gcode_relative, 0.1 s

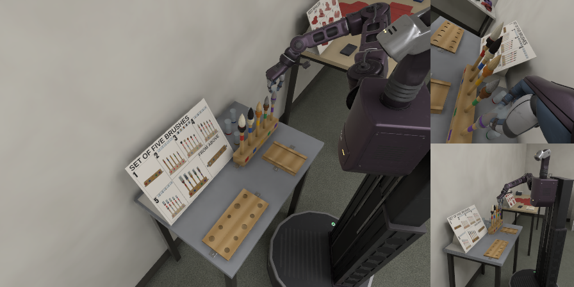R 320 -396 235, -1 5 -100, 85 53 2, 9, tips 13 24 104, 13 54 105, 6 37 53, -8 35 47, -18 35 43. Base. Camera 347 572 1058, 16 -61 -77, -98 -17 -7

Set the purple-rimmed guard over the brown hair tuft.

G91 G1 X-0.3 Y0.2 Z-0.3 A0.0 B0.0 C0.0 S0.0
M100 (thumb) -0.2 -5.4 2.6
M100 (index) -1.2 5.6 2.1
